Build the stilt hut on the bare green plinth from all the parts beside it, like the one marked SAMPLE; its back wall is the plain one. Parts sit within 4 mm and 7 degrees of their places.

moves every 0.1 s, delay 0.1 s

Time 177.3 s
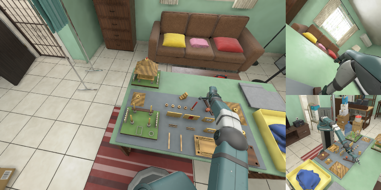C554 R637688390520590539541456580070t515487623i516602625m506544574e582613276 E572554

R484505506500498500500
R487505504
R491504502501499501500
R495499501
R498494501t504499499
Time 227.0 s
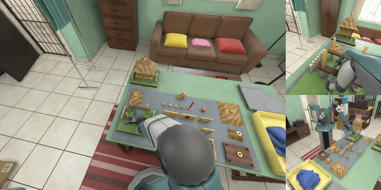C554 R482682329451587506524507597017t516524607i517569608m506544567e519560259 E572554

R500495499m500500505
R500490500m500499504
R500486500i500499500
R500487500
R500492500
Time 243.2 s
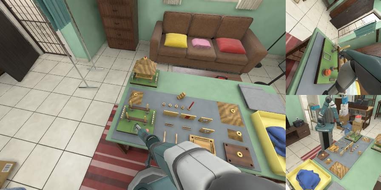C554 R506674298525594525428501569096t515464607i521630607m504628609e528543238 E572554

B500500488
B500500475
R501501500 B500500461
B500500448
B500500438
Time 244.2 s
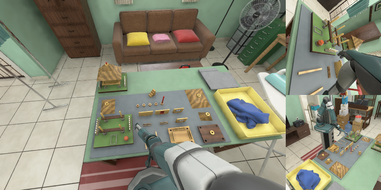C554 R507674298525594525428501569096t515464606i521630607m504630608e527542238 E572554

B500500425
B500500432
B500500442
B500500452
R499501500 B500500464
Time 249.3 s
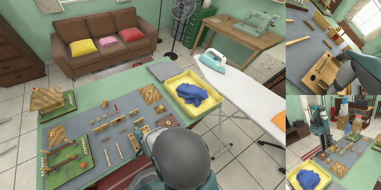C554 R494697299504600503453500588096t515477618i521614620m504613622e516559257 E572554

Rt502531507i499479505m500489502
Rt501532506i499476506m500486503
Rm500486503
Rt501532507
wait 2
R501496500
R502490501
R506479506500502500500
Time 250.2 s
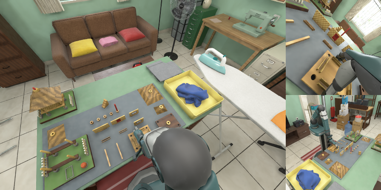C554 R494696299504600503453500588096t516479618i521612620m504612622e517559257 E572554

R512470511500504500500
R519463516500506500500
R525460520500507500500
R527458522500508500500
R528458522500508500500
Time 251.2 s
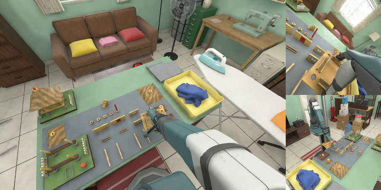C554 R515657317505600501473500596096t516480619i521613620m504613622e535540234 E572554

R511486508500503500500
R507494503
hold
R501501500
hold
Rt498529506i499475507m500485503
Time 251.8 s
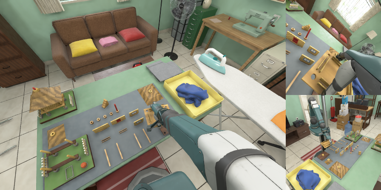C554 R519652319505600501477500597096t516481619i521614620m504614622e537538231 E572554

hold
R503501501
R507501503500502500500
R516501506500504500500
R526501509500506500500
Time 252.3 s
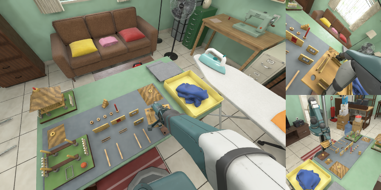C554 R521652320505600501478500598096t515479619i521613620m504612622e537538231 E572554

R537501513500508500500
R544501516500510500500
R546500517500510500500
R543500515500509500500
R535501512500507499500
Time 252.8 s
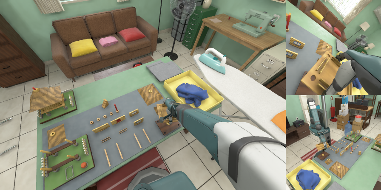C554 R540652328505600500494501600096t514478618i521612621m504612622e542540235 E572554

R524501508501505499500
R514501504t501532506
R507500501
hold
hold
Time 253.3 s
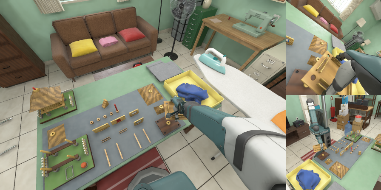C554 R548652331505600500500500600096t515479618i521613621m504612622e545541237 E572554

hold
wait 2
B496500504
B488500510
B477500519
B468499528
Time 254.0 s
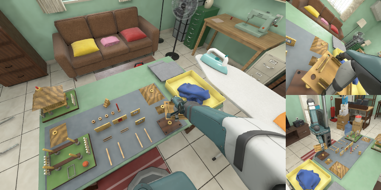C554 R548652330505600500500500600096t516480619i521613620m504613622e545541237 E571554

Rt499529506 B460499537
R499501500 B453498542
B445498547
R498500499 B439497553
R499500499 B433496557
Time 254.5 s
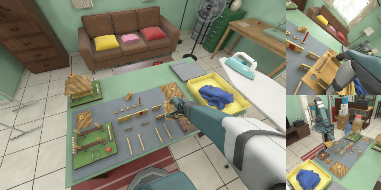C554 R548652331505600500500500600096t516480619i521613620m504613622e548541238 E571554

B430496560
B427496560
B426496562
R500500499500500500500 B426495563
B428495562
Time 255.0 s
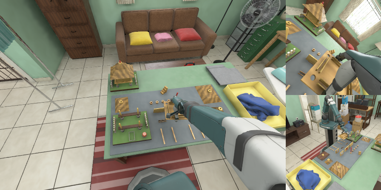C554 R548652330505600500500500600096t515479618i521612621m504612623e549541238 E571554

B430496558
B433496554
B438497551
B445497546
B452498540
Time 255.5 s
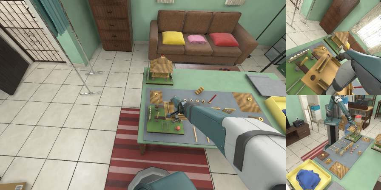C554 R548652330506600500500500600096t515479618i521612621m504612623e549541238 E572554

B460498534
R501501500 B468499526
B477499519
B487499510
R502501500
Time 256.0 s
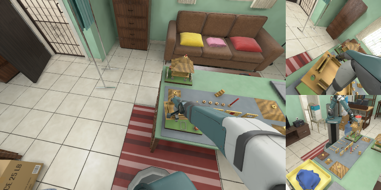C554 R548652331506600500500500600096t515479618i521612621m504612623e546541237 E572554

Rt498531506i500477505
hold
hold
hold
hold
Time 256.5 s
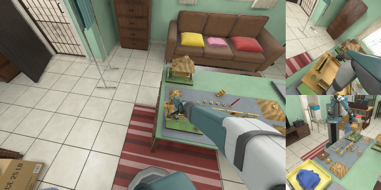C554 R548652330506600500500500600096t515479618i521612620m504612623e545541237 E572554

hold
R505502503500501500500
R512503506500503500500t500530506
R524504513500506501500
R534506519501508501500
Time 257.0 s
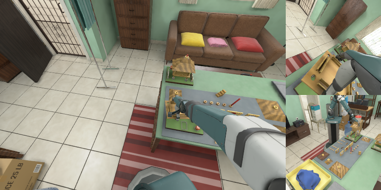C554 R551653332505600500502500600096t515479619i522613620m504613622e545541238 E572554

R541507523501509501500
R544508524501509500500
R540507520501508500500
R531508515501506500500
R517509508
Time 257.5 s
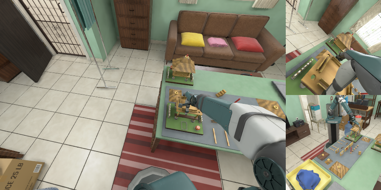C554 R570656343503600500517499599096t515480619i522613620m504613622e552547248 E572554

R507510503
R503508500t501529506i499475506
R502504499
R501502499
hold
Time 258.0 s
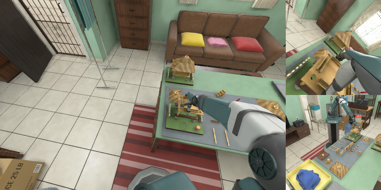C554 R573659345504600500519499598096t516479619i521613620m504613622e554550251 E572554

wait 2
R500503499
R500504499499500500500
R501506499
R501506499
R500507499
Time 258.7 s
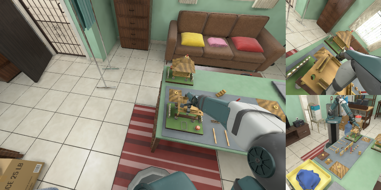C554 R574660345504600500519500598096t516479619i521613620m504613622e555550252 E572554

R500506500
R500506500
R501505500
R500505499
R500504500
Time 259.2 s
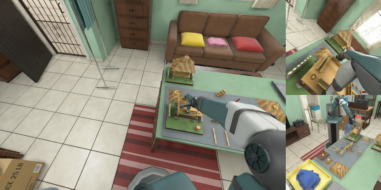C554 R574663344504600500519500598096t516479619i521613620m504613622e555552253 E572554

Rt499529506
hold
hold
R500505499
R500511500500499499500
R500518500
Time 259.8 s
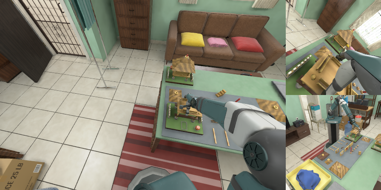C554 R574664345504600500519500598096t516479619i521613620m504613622e555552254 E572554

R501522500500500500500
R501525499
R500524500
R500519500
R500513499
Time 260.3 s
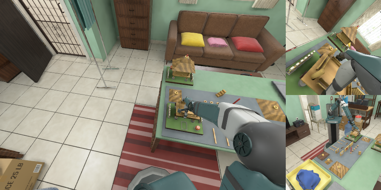C554 R574675344504600499518500598096t516479619i521613620m504613622e556557259 E572554

R501508499
R500506499t500523506i499481505m501489502
R500503500t499507502i500494502m500496500
Rt500499499i500501499m500501499
Rt499497498i500503498m500503498
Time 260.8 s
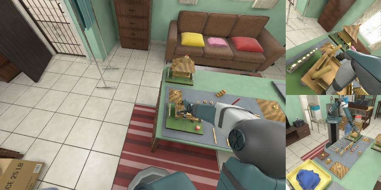C554 R574679344504600500518500598096t516479619i521613620m504613622e557560261 E572554

Rt502495497i500504497m500505497
Rt499492495i500509494m500509493
Rt497495496i500506495m500507494
Rt499498498i500503498m500504497
R500500500
